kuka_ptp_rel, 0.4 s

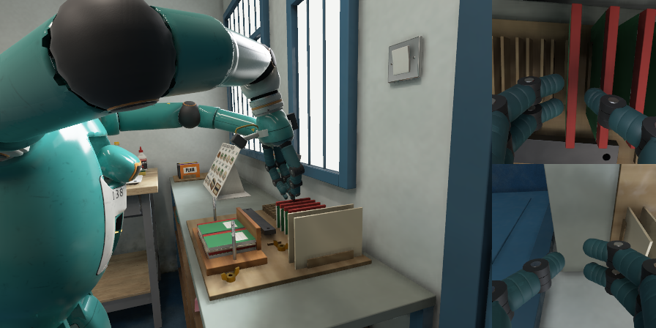R joints 85 71 -60 108 85 -88 -38, 496 -243 266, 27 0 -96, -6 100 -2, 15, tips 0 -17 145, 12 16 146, -12 16 146. L joints 96 35 -99 48 -76 60 -55, 671 174 127, 26 -3 -97, 5 -100 4, 17, tips 0 18 145, 12 -16 147, -12 -16 147. Torso joints 485. Base. Camera 286 -734 392, 24 96 -15, 97 -25 -4

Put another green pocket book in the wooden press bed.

R: GRIP(15.6)
L: PTP_REL {A1 -1.22, A2 -0.39, A3 -0.16, A4 -0.30, A5 -0.45, A6 -1.15, A7 0.00}
